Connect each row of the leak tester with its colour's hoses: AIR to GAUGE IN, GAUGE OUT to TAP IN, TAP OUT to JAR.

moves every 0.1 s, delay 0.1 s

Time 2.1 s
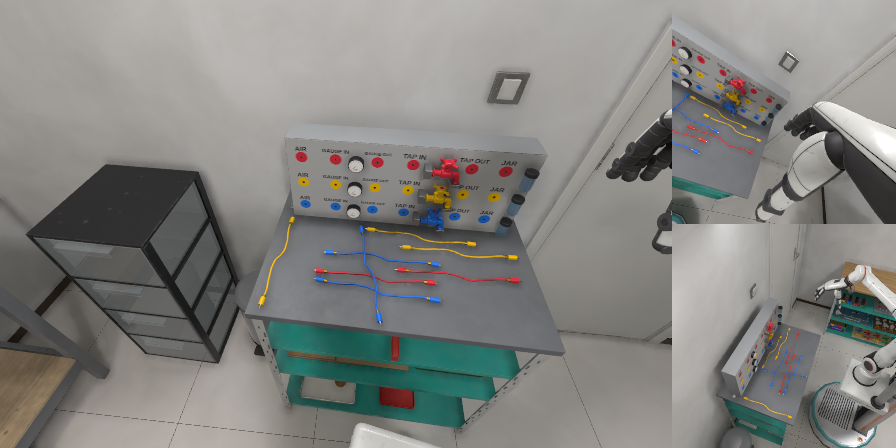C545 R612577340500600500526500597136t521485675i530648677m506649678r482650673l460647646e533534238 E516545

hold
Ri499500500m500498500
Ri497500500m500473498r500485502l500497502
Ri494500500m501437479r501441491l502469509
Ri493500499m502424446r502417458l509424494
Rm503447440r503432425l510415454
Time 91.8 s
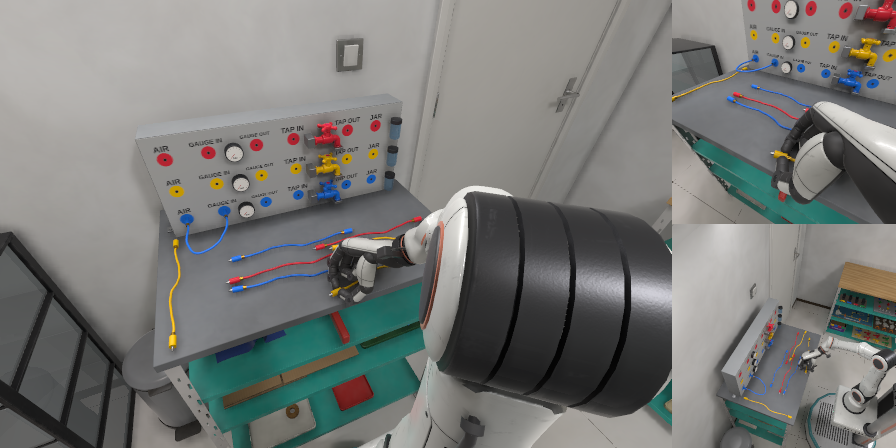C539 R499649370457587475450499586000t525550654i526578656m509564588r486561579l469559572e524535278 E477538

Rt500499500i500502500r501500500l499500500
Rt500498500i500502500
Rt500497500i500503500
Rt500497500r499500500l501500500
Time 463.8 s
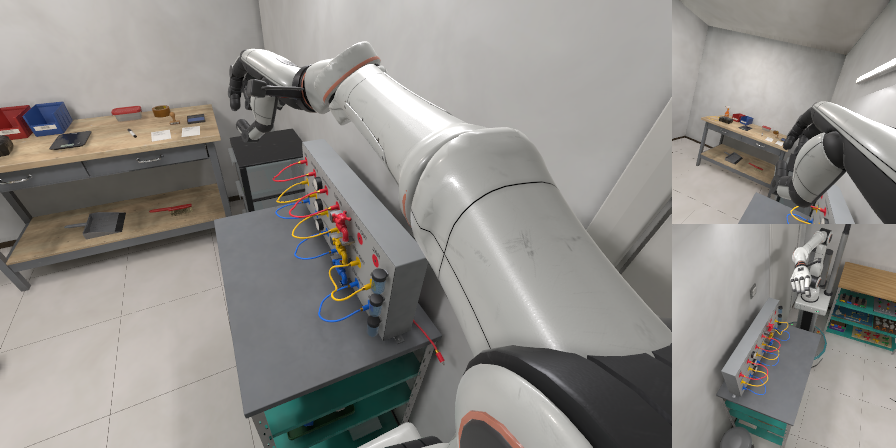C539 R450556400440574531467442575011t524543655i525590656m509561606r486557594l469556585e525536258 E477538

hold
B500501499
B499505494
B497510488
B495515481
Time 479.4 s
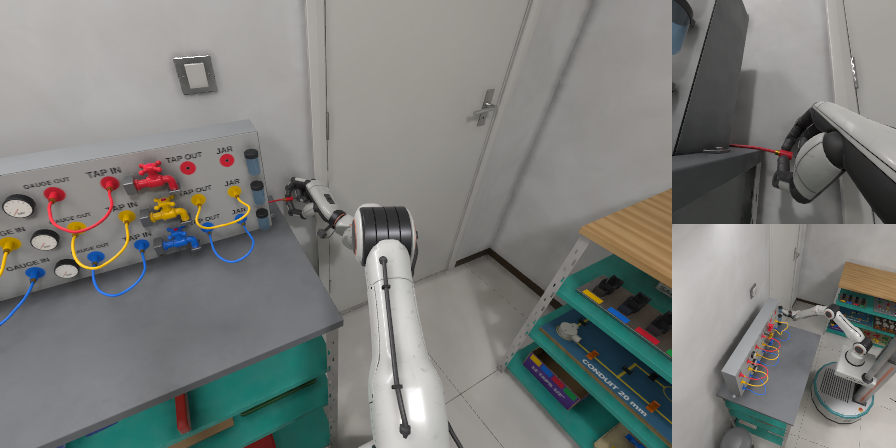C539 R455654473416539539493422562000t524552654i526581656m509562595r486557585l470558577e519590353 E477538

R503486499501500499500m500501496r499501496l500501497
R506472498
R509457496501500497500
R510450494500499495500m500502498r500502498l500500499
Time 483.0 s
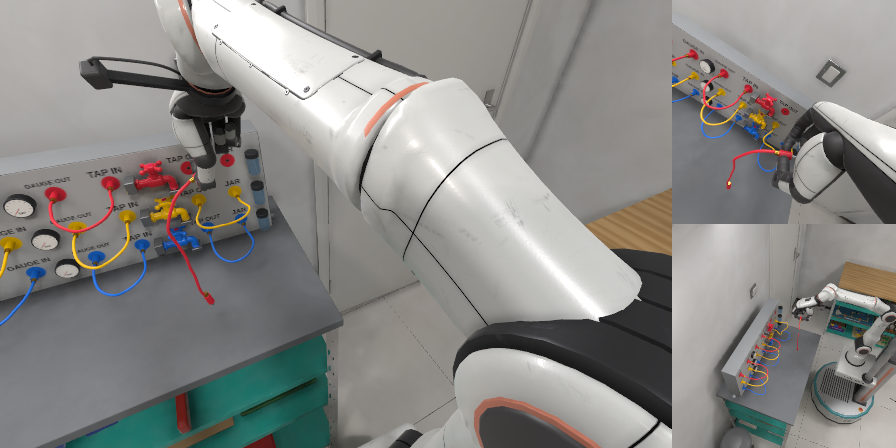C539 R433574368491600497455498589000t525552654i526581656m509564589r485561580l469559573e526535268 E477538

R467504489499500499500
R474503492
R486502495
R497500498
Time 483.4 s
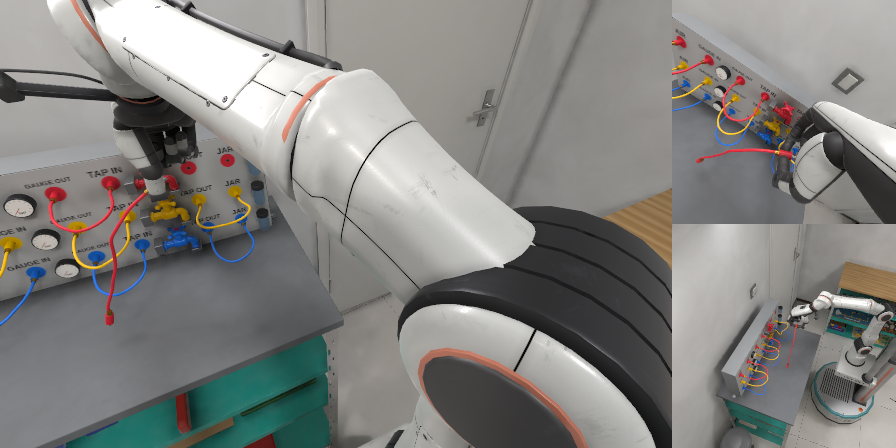C539 R420576363493600496455500589000t525552654i526581656m509564589r485561580l469559573e521535273 E477538

hold
hold
hold
hold
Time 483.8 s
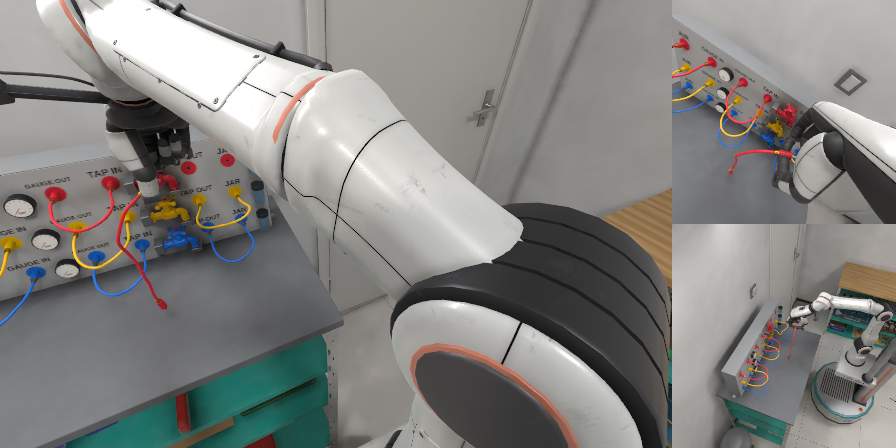C539 R419576363492600496455500589000t525552654i526581656m509564589r485561580l469559573e522535273 E477538

R502499501
R503499501
hold
hold
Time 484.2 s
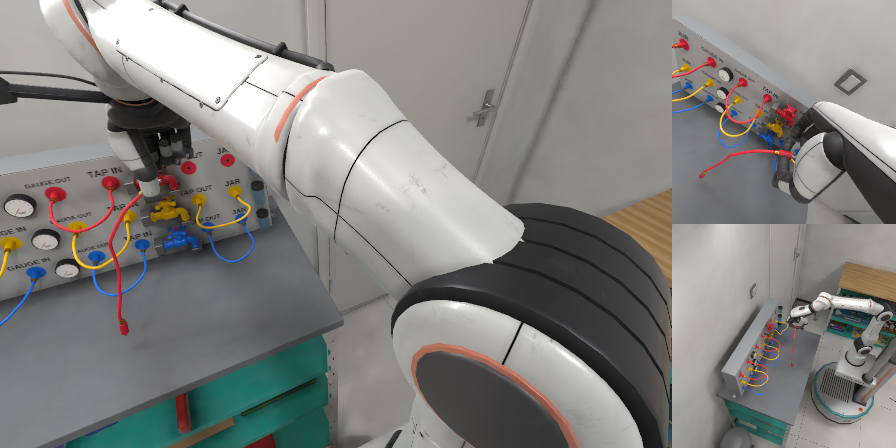C539 R420576363492600496455500589000t525552654i526581656m509564589r485561580l469559573e522535272 E477538

hold
hold
hold
hold
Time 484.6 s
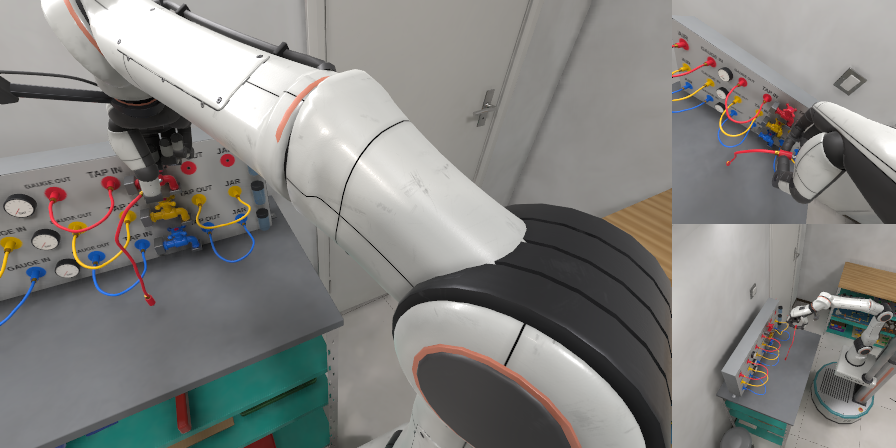C539 R420576363492600496455500589000t525552654i526581656m509564589r485561580l469559573e522535272 E477538

hold
R508510503499500501500
R516523505499500502500
R522533507498500504500
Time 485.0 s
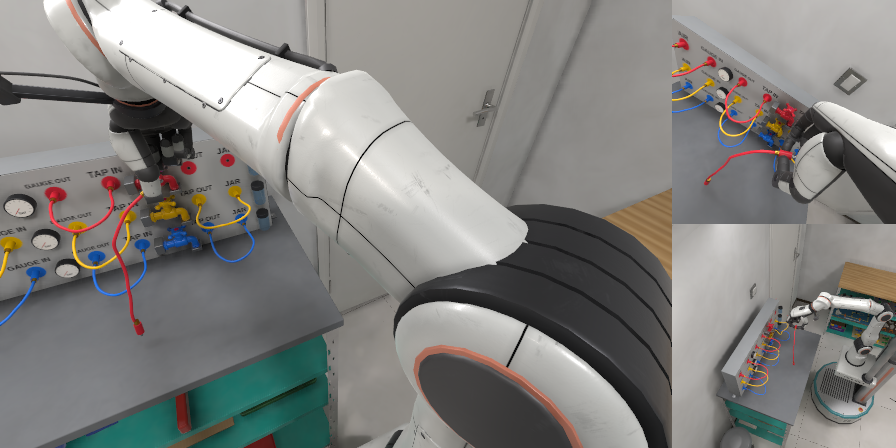C539 R422579364492600495455501589000t525552654i526581656m509564589r485561580l469559573e524535271 E477538

R526537509498499506500t502511496i502488494
R527540513497499506500
R526541514497499507500
R526537512498501510500
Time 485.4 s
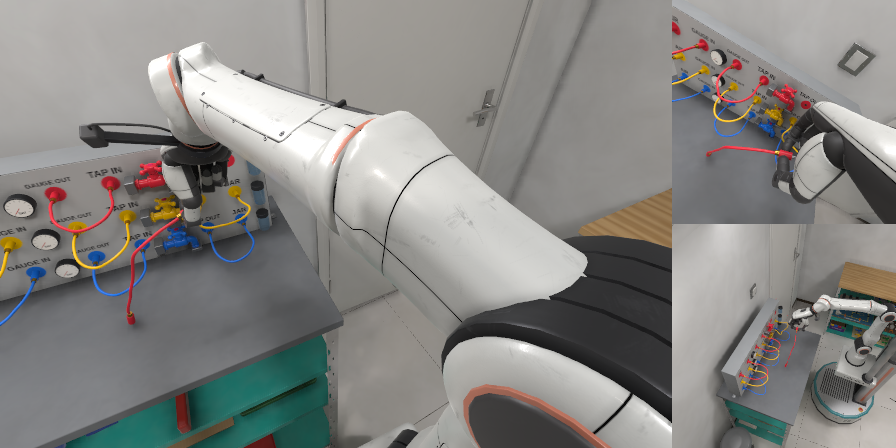C539 R432595368484598491454501589000t525552654i526581656m509564589r485561580l469559573e527535266 E477538

R528532509498504513500
R530526508499507514500
R531522509501508514500
R533525511502509511500
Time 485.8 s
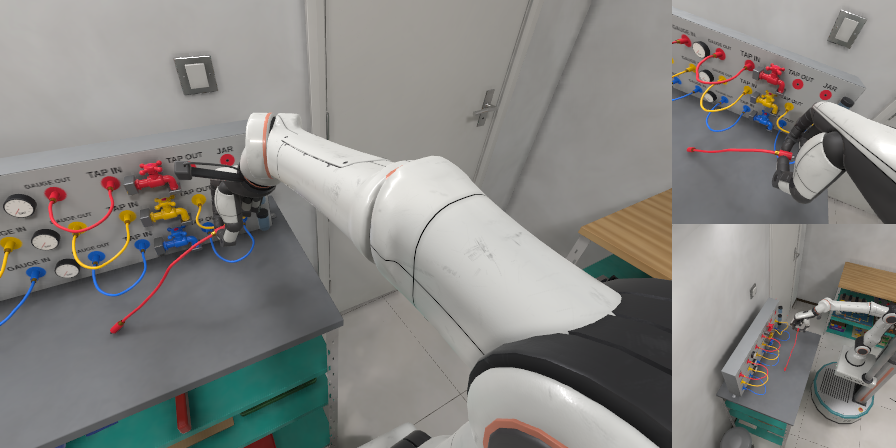C539 R443608373465593490460494592000t525552654i526581656m509564589r485561580l469559573e529536258 E477538

R533530513502508507500
R528536514500503502500
R524540515498498497500
R523542517496493495500
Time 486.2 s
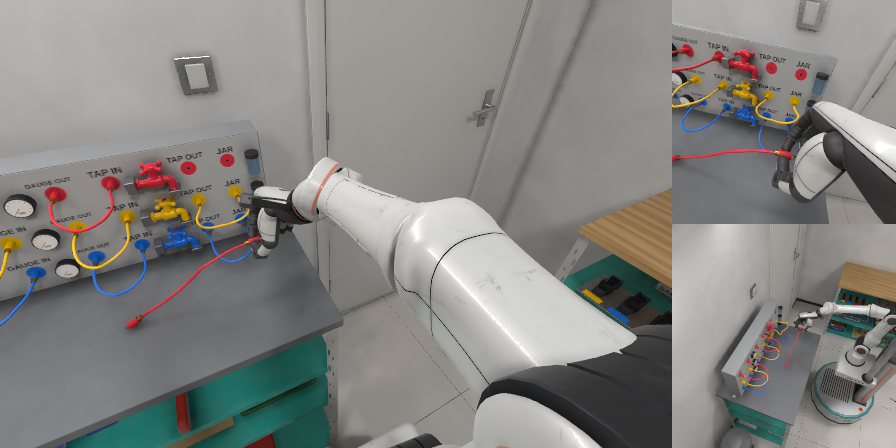C539 R455622379456590494468490594000t525552654i526581656m509564589r485561580l469559573e525536261 E477538

R524540517495491495500
R523536515495492497500
R521533513496495499500
R517529510498498500500
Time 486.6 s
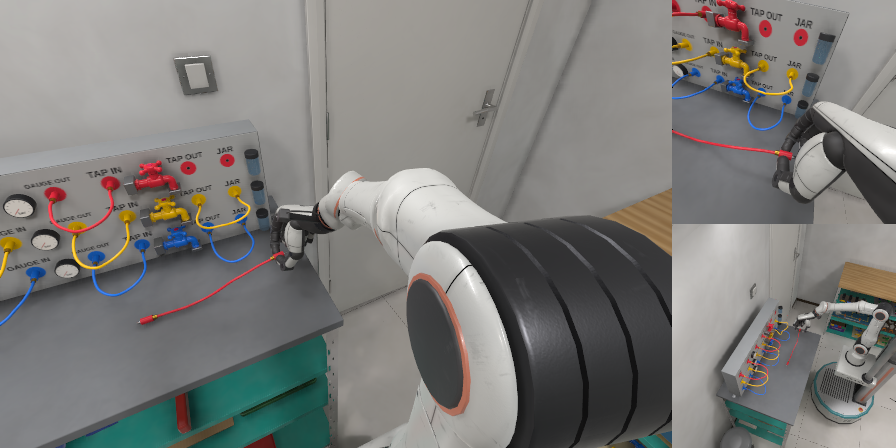C539 R466639385463591483456499590000t525552654i526581656m509564589r485561580l469559573e522535279 E477538

R514524506
R509518502500500500500
R505513501
R502506501
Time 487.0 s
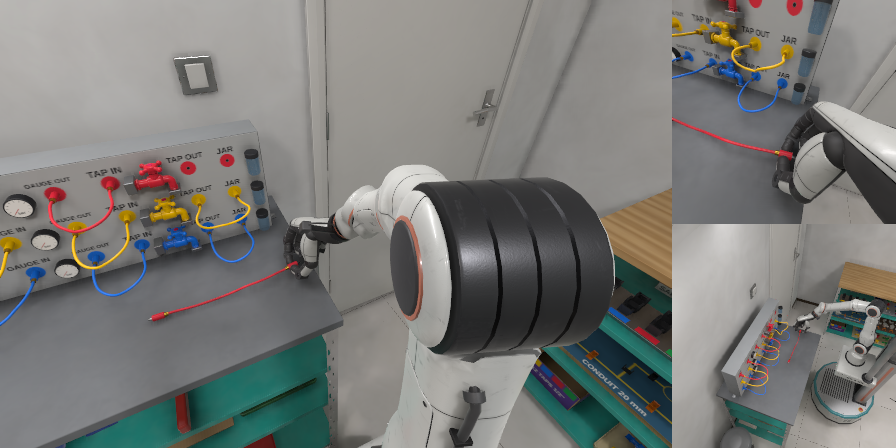C539 R471649387462591481455500589000t525552654i526581656m509564589r485561580l469559573e521536286 E477538

R501501500
hold
hold
hold
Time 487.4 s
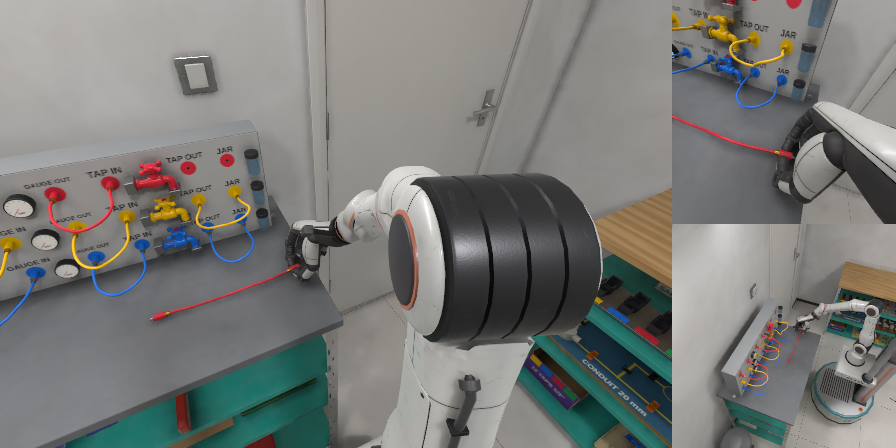C539 R471650388463591481455500589000t525552654i526581656m509564589r485561580l469559573e521536287 E477538

hold
R499499499
hold
hold
hold
